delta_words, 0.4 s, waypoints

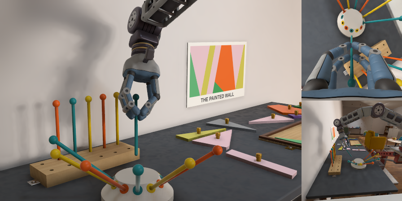R -32 178 806, -7 86 -50, -95 -21 -22, 0, tips 18 -6 146, 18 7 146, -18 10 147, -18 -11 147. Base. Camera 326, 0 18 98, 100 0 0

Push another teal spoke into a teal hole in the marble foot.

R right 1 down 7 near 10 ccw 1t500502499i500496498m500495498r500505498
